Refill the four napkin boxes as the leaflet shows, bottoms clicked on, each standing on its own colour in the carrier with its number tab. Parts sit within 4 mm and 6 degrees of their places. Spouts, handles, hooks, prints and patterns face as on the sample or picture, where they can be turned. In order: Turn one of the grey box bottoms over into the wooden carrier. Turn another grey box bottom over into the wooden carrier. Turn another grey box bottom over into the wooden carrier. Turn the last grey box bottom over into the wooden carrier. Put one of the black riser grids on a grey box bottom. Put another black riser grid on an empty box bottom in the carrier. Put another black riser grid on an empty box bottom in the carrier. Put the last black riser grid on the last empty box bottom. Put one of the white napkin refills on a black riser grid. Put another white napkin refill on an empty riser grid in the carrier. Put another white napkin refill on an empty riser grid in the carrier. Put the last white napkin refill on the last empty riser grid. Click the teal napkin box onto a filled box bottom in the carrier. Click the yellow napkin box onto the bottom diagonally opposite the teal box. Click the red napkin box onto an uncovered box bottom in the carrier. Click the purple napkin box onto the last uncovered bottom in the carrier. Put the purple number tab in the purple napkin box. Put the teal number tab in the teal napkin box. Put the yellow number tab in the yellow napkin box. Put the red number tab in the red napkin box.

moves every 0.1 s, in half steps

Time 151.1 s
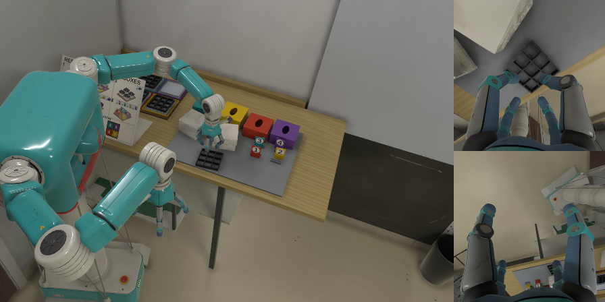C544 R474721414500600500491500600126t500427624i573500623m500573623r428500623e432685358 L510774541500600500597500476047t500530623i530500623m500470623r470500623e458708589

hold
hold
hold
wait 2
L497496503
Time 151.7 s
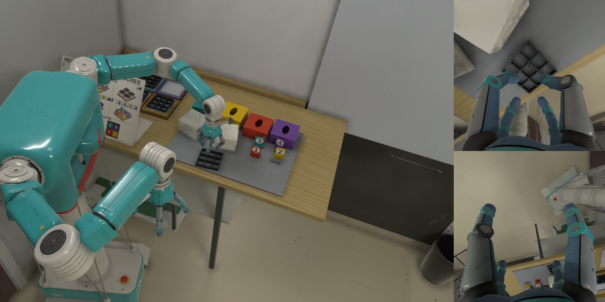C544 R474721414500600500491500600126t500427624i573500623m500573623r428500623e432685358 L511774540500600500597500476047t500530623i530500623m500470623r470500623e458708588

hold
hold
hold
L502510501
L502526501
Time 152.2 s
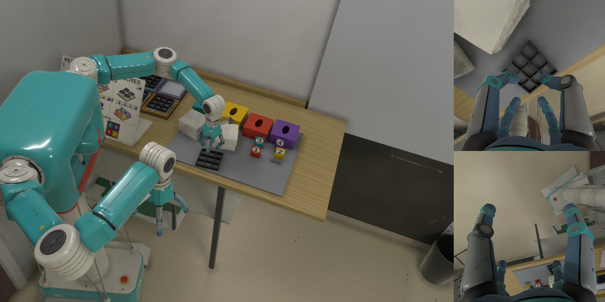C544 R474721414500600500491500600126t500427624i573500623m500573623r428500623e432685358 L511775541500600500597500476047t500530623i530500623m500470623r470500623e458708588

L501548503
L502564501498498499500
L500566500
L498556499
